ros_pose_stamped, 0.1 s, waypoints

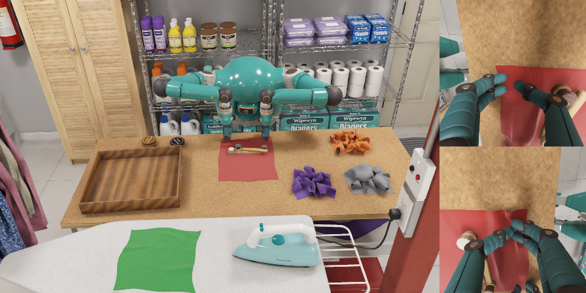R 395 -117 31, 0 -1 -100, -100 2 0, 0, tips 0 -6 143, 12 6 146, -12 6 146. L 384 75 15, -1 0 -100, 100 3 -1, 11, tips 0 11 141, 12 -17 144, -12 -17 144. Base. Camera 1967 -32 1102, -81 -6 -58, -4 100 -5
right_pose: {position: {x: 0.3953, y: -0.1170, z: 0.0315}, orientation: {x: 0.699, y: -0.715, z: 0.003, w: 0.004}}
right_gripper: {position: 0.0000}
right_thumb: {thumb_x: 0.0000, thumb_y: -0.0059, thumb_z: 0.1428}
right_index: {index_x: 0.0115, index_y: 0.0060, index_z: 0.1460}
right_middle: {middle_x: -0.0115, middle_y: 0.0055, middle_z: 0.1460}
left_pose: {position: {x: 0.3836, y: 0.0747, z: 0.0152}, orientation: {x: -0.698, y: -0.716, z: 0.001, w: 0.002}}
left_gripper: {position: 0.0114}
left_thumb: {thumb_x: 0.0000, thumb_y: 0.0111, thumb_z: 0.1411}
left_index: {index_x: 0.0115, index_y: -0.0175, index_z: 0.1444}
left_middle: {middle_x: -0.0115, middle_y: -0.0175, middle_z: 0.1445}
base: {forward: 0.0000, left: 0.0000, turn_left: 0.000}

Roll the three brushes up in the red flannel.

right_pose: {position: {x: 0.3958, y: -0.1169, z: 0.0314}, orientation: {x: 0.697, y: -0.717, z: 0.002, w: 0.004}}
right_thumb: {thumb_x: 0.0000, thumb_y: 0.0106, thumb_z: 0.1336}
right_index: {index_x: 0.0115, index_y: -0.0080, index_z: 0.1391}
right_middle: {middle_x: -0.0115, middle_y: -0.0081, middle_z: 0.1389}
left_pose: {position: {x: 0.3878, y: 0.0751, z: 0.0132}, orientation: {x: -0.699, y: -0.715, z: -0.001, w: 0.001}}
left_gripper: {position: 0.0072}
left_thumb: {thumb_x: 0.0000, thumb_y: 0.0175, thumb_z: 0.1454}
left_index: {index_x: 0.0115, index_y: -0.0195, index_z: 0.1465}
left_middle: {middle_x: -0.0115, middle_y: -0.0191, middle_z: 0.1466}
base: {forward: 0.0001, left: -0.0001, turn_left: 0.000}
